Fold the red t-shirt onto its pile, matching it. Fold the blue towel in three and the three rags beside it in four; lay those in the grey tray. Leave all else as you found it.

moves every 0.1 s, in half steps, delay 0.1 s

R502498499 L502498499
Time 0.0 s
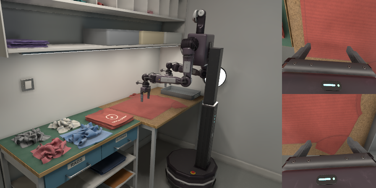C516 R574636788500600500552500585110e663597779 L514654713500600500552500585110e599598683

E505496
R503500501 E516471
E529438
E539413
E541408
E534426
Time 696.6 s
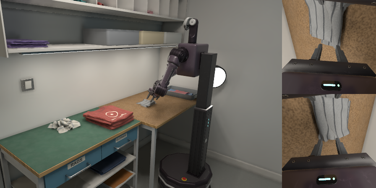C516 R540666775459586530431449551040e623587812 L523666752459586530569551449040e544610646

R460488534494500492504e471498494 L459488532494500492500
R459486535494500492500e468494493 L459488532494500492500
R459488535493500490500 L460488534494500492500
R462496532492500489500 L462494532492498489500
R466504532489500485500 L463502531489498485500
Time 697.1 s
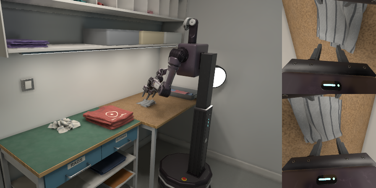C516 R528663785466591525427458554044e616586810 L512663762467591525573542446043e552615660

R468508531487500482500 L468508531488500484500
R469510529486500481503 L469510529487500482503
R470512527489500481500 L471512528486500481500
R474514526489502481500 L474512526486500481500
R482514520486502481500 L481514518487502482500
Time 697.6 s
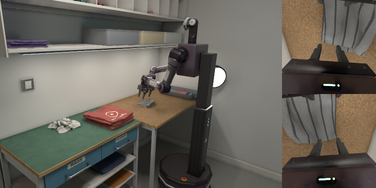C516 R519666794482597513421478558044e603584805 L502666771482598513579522442043e553613682

R491516514486502481500 L488516514487502482500
R493516510488502484500 L491516509488502484500
R496512508491502487500 L493512507491502487500
R499506506493502490500 L495508504493500490500
R501504502495500494500 L500502503495500494500
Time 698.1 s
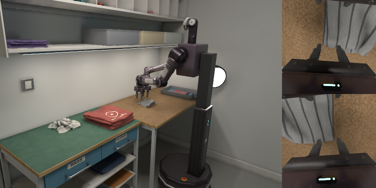C516 R515671798499600501420498560047e587579794 L498671775499600501580502439046e547604698

L500500500
L502498499
hold
hold
hold
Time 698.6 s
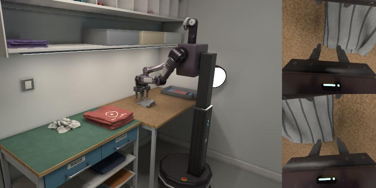C516 R515672799502600499420502560047e583577791 L498671776502600499580498439046e546602701

hold
R505496496 L499498496
hold
hold
hold
R505502496 L500504497
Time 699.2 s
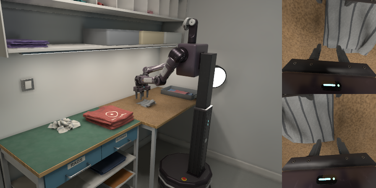C516 R515671799502600499420502560047e584577791 L498672776502600499580498439046e546602700

R505508496 L500510497
R503514498 L500516497
R502520499 L499518498
R503524498 L499524498
R500524497501500502497 L497526500
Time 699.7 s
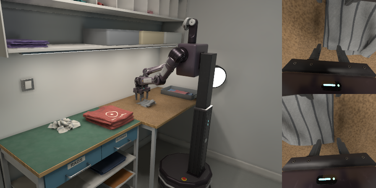C516 R515676799502600499420502560047e582577788 L497676776502600499580498439046e545601701

R498520501e473492453 L499524498
R503516498e478490462 L499518498
R514514492 L500512497
R512508496 L502506496
R508502497500500500500 L503502498
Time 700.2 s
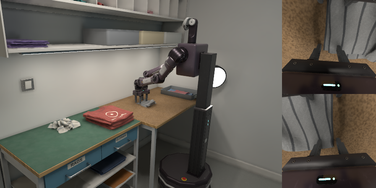C516 R514682799501600499420502560044e576576779 L496682776502600499580498439046e543598704

R508496497 L502498499
hold
hold
hold
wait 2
L505496496
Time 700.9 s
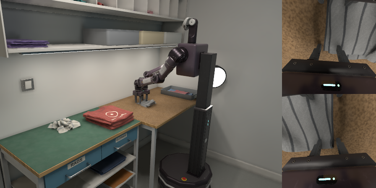C516 R514682799502600499420502560044e577576779 L496682776502600499580498439046e542598704

hold
hold
hold
R508498497 L500500497
R508504497 L502506496
R509508496 L503512498
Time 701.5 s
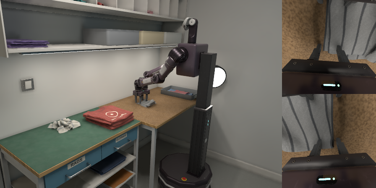C516 R514683799502600499420502560044e577576779 L496683776502600499580498439046e543598704

R509508496 L503514498
R508510497 L504516495
hold
hold
R508512497 L504514495
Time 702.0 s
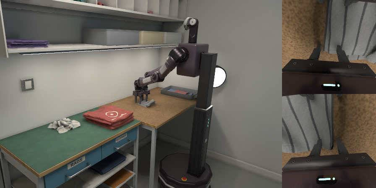C516 R514683799501600499420502560043e577577779 L496683776502600499580498439047e541596706

R509512496500500500496 L504512495501500502494
R511512495 L505512494
R513510493502502499492 L507514493500500500492
L509514491
R509510496501500502495 L511512492
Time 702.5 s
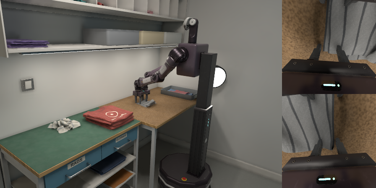C516 R515683798502600498420503561036e577577779 L497683776502600498579497439046e541596705

R511510495 L507512493501500502492
R509510496500500500496 L507514493
R511510495 L505514494500500500494
R511510495500500500495 L507514493
R511510495499500498500 L507514493500498500495
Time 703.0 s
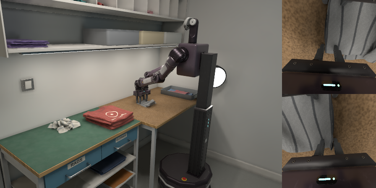C516 R516683798502600498421503561026e577577779 L498683775503600497579496439028e542597704

R509510496499500498495 L509514491499498498492
R511510495 L509514491
R511510495500500497495 L509514491499500498492
R513508493499500496500 L510514490498502497500
R513508493498500497495 L512516489496500495493
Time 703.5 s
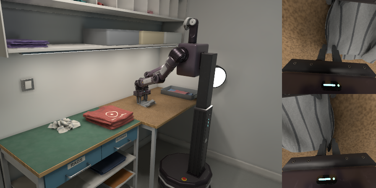C516 R517683797504600497420505560014e577577779 L499683774503600497580496440017e543598704

R514508492498500497500 L513514488496500495500
R516508491498500497495 L516514484496500495495
R516510491 L516516484
R519510492 L513516483498500497496
R520510490 L514516482
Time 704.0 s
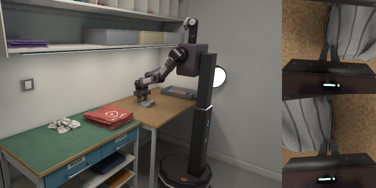C516 R517683796506600495421508560010e577577779 L500683774506600496579493439010e543598705

R517510490499500498496 L508516484499498498497
hold
R515510494 L505516486497500500500
hold
R515510494500500497497
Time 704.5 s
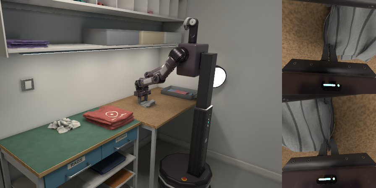C516 R518683796506600495421508560009e577576779 L501683774506600496579492439002e544598704

R515510494500500497497
R515512494499500498497
R515512494499500498497
hold
R515510494500500497497
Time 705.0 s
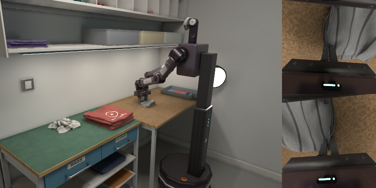C516 R518683796506600495420508560009e577577779 L501683774506600496579492439002e544599704

Re510516507 L504514485
R515506494499500498497 L504510485
R515504494499502498497e514516512 L505508486
R513500498500502497497e514514512 L503504488
R513496498 L505500489
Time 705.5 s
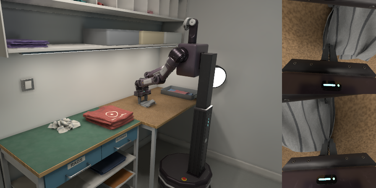C516 R518683795506600494421508560003e579579781 L501683773507600495579492439002e544600703

R512490499 L503494490
R510486497 L504490492
R509482496e515510514 L505486494
R510480497501500502500e516510516 L505484494
R510480497e508502511 L504482495
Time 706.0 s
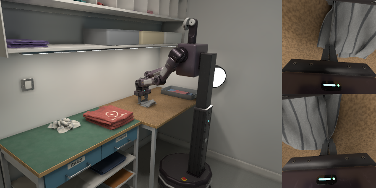C516 R519680795507600495421509561003e583582784 L501681772507600495579491439002e545601701

R508480497e502498506 L504482495
R508480497e501500504 L504482495
R508480497 L504480495
R509482496 L504482495
R508488497 L504490495
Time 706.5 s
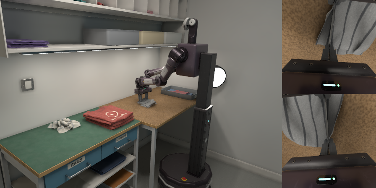C516 R520676795506600495421508560003e587584788 L502676772507600495579491439002e547603700

hold
hold
hold
hold
R504502499 L500502497
R504506499 L500506497501500502500
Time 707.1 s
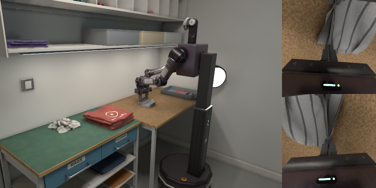C516 R520675794506600495421508561003e588585789 L502675771507600495579491440002e547604699

R502510499 L499510498
R500512500 L497516500501500502500
R500514500 L494518499502500503500
R498516501503500500500 L496518498
R501514502 L496516498
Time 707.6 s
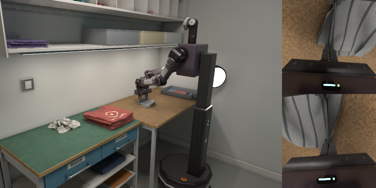C516 R519679795507600495421509561003e586584787 L501679772506600496579493439002e547603700

R501510502 L497512500500500503500
R503508500 L499510498
R503504500 L500508497501500502500
L500502497501500502500
hold
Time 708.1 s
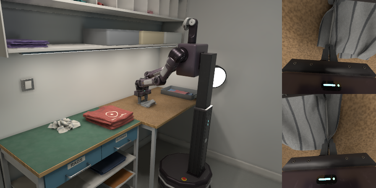C516 R518682795507600495421508561003e583582784 L501682773505600497579494439002e545602700

hold
L497500500500500500510
L494500502500500500518
R506498498 L491496504
L491496504500500503528
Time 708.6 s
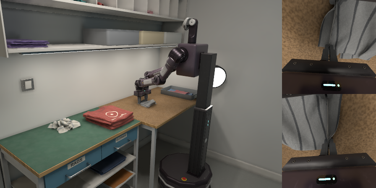C516 R518682795506600496421508561003e583582784 L500682773505600497579494439002e545601701

L492494503
L494492505500500500527
L494490505
L494490505500500500506
L495486504
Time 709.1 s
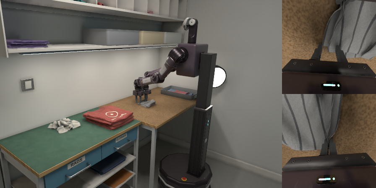C516 R519682796507600496421508561003e583582784 L497681775504600497579494439046e542598704

L497484502
L497484500
L500486497
L502492496
L502496496500500500503
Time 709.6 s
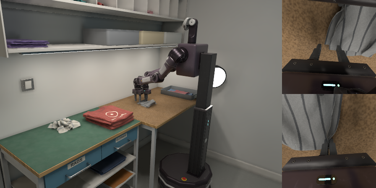C516 R518682796507600496421508561003e583582784 L496678776504600497579494439046e541597705

hold
hold
hold
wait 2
R505496496500500503500 L503498498
R506494498495500504500 L504498499501502502500
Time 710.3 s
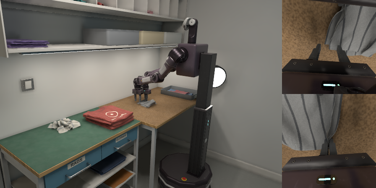C516 R518682796507600496421508561003e583582784 L496678776504600496579494439049e541597705

R507494500494500505500 L507498500501504502500
R506494498492500506500 L510498500501504502497
R508496497489500505500 L510498500501504502500
R506496498487500507500 L510500500501504502500
R505494496487500509500 L508502501501506502500
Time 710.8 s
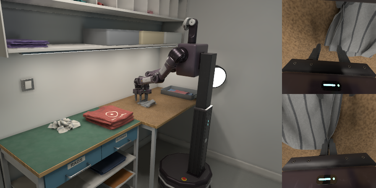C516 R519681796502599489420508560003e586584787 L497678777503600497578496437049e542598704

R508494497489500508500 L508500501501506502500
R506496498491500504500 L507504500
R503496498495500504500 L506508498
L502510496
R505496496500500500500 L502510496
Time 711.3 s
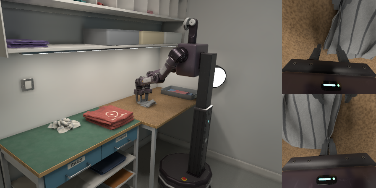C516 R519681796496598480420509559003e589585790 L499680778502600498575497434046e543598705

L502506496
R505496496 L502502496
L502500496
hold
hold
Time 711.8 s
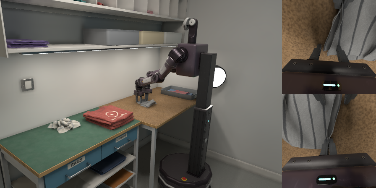C516 R519681796496598480420509559003e589585790 L499682778502600498575497434046e542597705

L502498496
L502506496
L502512496
L502512496
L502514496
L502514496503502500500
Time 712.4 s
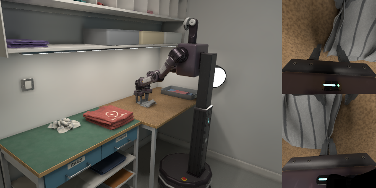C516 R519681796496598480420509559003e589585790 L498683778502600497575497434047e541595707

L504512495
hold
L504512495501500502495
hold
L507510493501500502492
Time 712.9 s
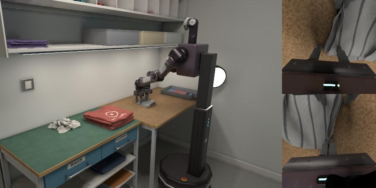C516 R519681796496598480420509559003e589585790 L499683778502600497575496434047e541595707

L509510491
L507510493503500500493
L509512491
L506512491500500500495
L507512490499500498500
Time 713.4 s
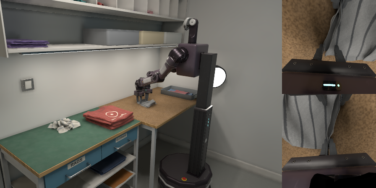C516 R519681796496598480420509559003e589585790 L499683777503600498575496434032e542597706

L507512493499498498495
L509512491
L507512493500500497494
L507512490
L509510489498500497494
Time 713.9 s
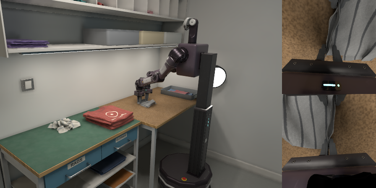C516 R519681796496598480420509559003e589585790 L500683776504600496575494434020e542596706

L511510487
L511512487499500498496
L512512486
L511512487499500498497
L512512486
